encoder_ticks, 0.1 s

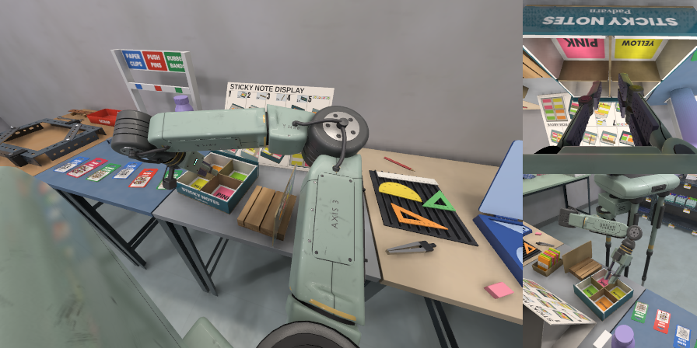R joints -14 116 -80 112 -97 106 -66, 479 440 96, 60 11 -79, -18 98 0, 26. Torso joints 603. Base. Camera 225 50 443, 62 45 -64, 58 -81 0
1889,3367,1132,3328,949,3248,1296,26,603,0,0,2048

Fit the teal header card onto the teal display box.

1919,3370,1162,3335,975,3253,1279,30,603,0,0,2048
